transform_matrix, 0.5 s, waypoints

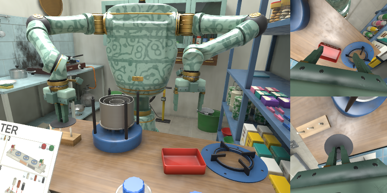R 484 -225 167, -1 0 -100, 25 97 -1, 14. L 340 248 192, 4 -1 -100, -27 96 -2, 94. Base. Camera 1066 169 463, -94 -13 -30, -14 99 2
right matrix: -0.968 0.252 -0.012 0.484 0.252 0.968 -0.003 -0.225 0.011 -0.006 -1.000 0.167; gripper: 0.014
left matrix: -0.961 -0.273 0.036 0.340 -0.273 0.962 -0.010 0.248 -0.031 -0.020 -0.999 0.192; gripper: 0.094
base: 0.000 0.000 0.000

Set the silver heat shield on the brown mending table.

right matrix: -0.970 0.244 -0.006 0.503 0.244 0.970 -0.010 -0.244 0.004 -0.011 -1.000 0.062; gripper: 0.007
left matrix: -0.964 -0.267 0.024 0.323 -0.267 0.964 -0.018 0.137 -0.019 -0.024 -1.000 0.240
